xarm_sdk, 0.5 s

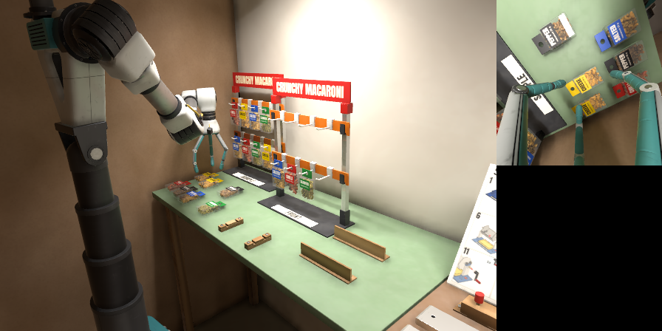R 554 123 86, -3 -1 -100, -35 94 0, 89, tips 0 -38 200, 66 38 199, -33 19 200. Base. Camera -374 -1014 572, 67 67 -32, 69 -72 -6
arm.set_servo_cartesian([554.0, 123.5, 85.5, 179.9, -1.7, -159.3])
arm.set_gripper_position(432)
arm.move_thumb(0.0, -38.1, 199.6)
arm.move_index(66.2, 38.4, 199.4)
arm.move_middle(-32.9, 19.0, 200.0)
base.move(0.0, 0.0, 0.0)

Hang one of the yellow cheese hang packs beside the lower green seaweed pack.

arm.set_servo_cartesian([558.2, 128.7, 83.5, 179.2, -2.1, -159.3])
arm.move_thumb(0.0, -38.0, 199.5)
arm.move_middle(-32.8, 18.9, 199.9)
base.move(0.0, 0.1, 0.0)
